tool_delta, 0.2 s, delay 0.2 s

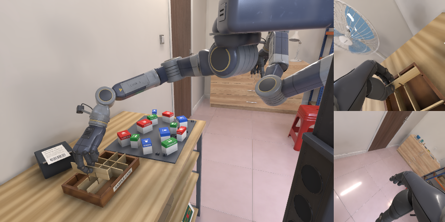R 463 201 972, 0 100 0, 2 0 100, 96, tips 15 -12 123, 21 106 124, 4 106 125, -13 107 122, -28 104 102. L -273 385 500, 3 100 -5, 39 4 92, 0, tips 15 -40 124, 24 -54 125, 6 -54 125, -10 -43 56, -22 -42 50. Base. Camera 1259, -2 37 93, 100 5 0

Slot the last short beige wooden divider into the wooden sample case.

R500500500500500500500 L501500508502500501501t501491497i499505498m500505497r500500500l500500500 B500500500
